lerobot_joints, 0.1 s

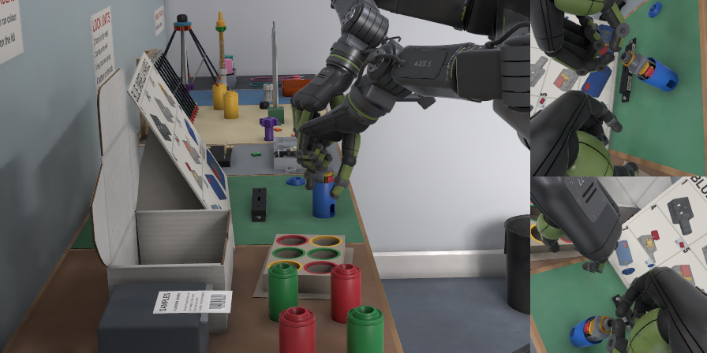R joints 103 18 -100 112 -115 63 -109, 431 64 115, -1 1 -100, 84 54 0, 0, tips 17 38 106, 19 56 107, 6 43 74, -10 40 66, -21 39 59. L joints 100 63 -104 131 59 -52 22, 435 180 87, 25 17 -95, -62 78 -2, 26, tips 15 -18 124, 16 -75 126, 6 -43 74, -10 -41 66, -21 -39 59. Torso joints 274. Base. Camera 504 1505 486, 2 -96 -28, -100 -1 -2
{"right_j1.pos": 103.1, "right_j2.pos": 17.8, "right_j3.pos": -99.9, "right_j4.pos": 111.6, "right_j5.pos": -115.4, "right_j6.pos": 63.5, "right_j7.pos": -109.1, "right_grip.pos": 0, "right_thumb_x.pos": 17.5, "right_thumb_y.pos": 38.2, "right_thumb_z.pos": 105.9, "right_index_x.pos": 19.0, "right_index_y.pos": 55.8, "right_index_z.pos": 107.4, "right_middle_x.pos": 6.3, "right_middle_y.pos": 43.2, "right_middle_z.pos": 73.8, "right_ring_x.pos": -9.8, "right_ring_y.pos": 40.3, "right_ring_z.pos": 65.8, "right_little_x.pos": -21.3, "right_little_y.pos": 39.1, "right_little_z.pos": 59.4, "left_j1.pos": 99.7, "left_j2.pos": 63.4, "left_j3.pos": -104.5, "left_j4.pos": 130.5, "left_j5.pos": 59.4, "left_j6.pos": -51.6, "left_j7.pos": 21.8, "left_grip.pos": 27, "left_thumb_x.pos": 15.3, "left_thumb_y.pos": -18.4, "left_thumb_z.pos": 124.3, "left_index_x.pos": 15.6, "left_index_y.pos": -75.4, "left_index_z.pos": 125.6, "left_middle_x.pos": 6.4, "left_middle_y.pos": -43.3, "left_middle_z.pos": 74.3, "left_ring_x.pos": -10.1, "left_ring_y.pos": -40.8, "left_ring_z.pos": 65.6, "left_little_x.pos": -21.3, "left_little_y.pos": -39.4, "left_little_z.pos": 59.4, "t1.pos": 273.7, "forward.pos": 0.0, "left.pos": 0.0, "turn_left.pos": 0.0}

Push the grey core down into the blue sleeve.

{"right_j1.pos": 103.1, "right_j2.pos": 17.8, "right_j3.pos": -99.9, "right_j4.pos": 111.6, "right_j5.pos": -115.5, "right_j6.pos": 63.4, "right_j7.pos": -109.1, "right_grip.pos": 0, "right_thumb_x.pos": 17.5, "right_thumb_y.pos": 38.0, "right_thumb_z.pos": 106.0, "right_index_x.pos": 18.9, "right_index_y.pos": 55.8, "right_index_z.pos": 107.4, "right_middle_x.pos": 6.0, "right_middle_y.pos": 43.4, "right_middle_z.pos": 74.0, "right_ring_x.pos": -9.9, "right_ring_y.pos": 40.3, "right_ring_z.pos": 65.9, "right_little_x.pos": -21.2, "right_little_y.pos": 38.9, "right_little_z.pos": 59.8, "left_j1.pos": 99.8, "left_j2.pos": 65.5, "left_j3.pos": -105.9, "left_j4.pos": 128.7, "left_j5.pos": 64.7, "left_j6.pos": -46.2, "left_j7.pos": 7.1, "left_grip.pos": 27, "left_thumb_x.pos": 15.3, "left_thumb_y.pos": -18.5, "left_thumb_z.pos": 124.3, "left_index_x.pos": 15.6, "left_index_y.pos": -76.0, "left_index_z.pos": 125.6, "left_middle_x.pos": 6.4, "left_middle_y.pos": -43.3, "left_middle_z.pos": 74.5, "left_ring_x.pos": -10.2, "left_ring_y.pos": -40.8, "left_ring_z.pos": 65.7, "left_little_x.pos": -21.0, "left_little_y.pos": -39.4, "left_little_z.pos": 59.5, "t1.pos": 273.8, "forward.pos": -0.1, "left.pos": -0.1, "turn_left.pos": 0.0}
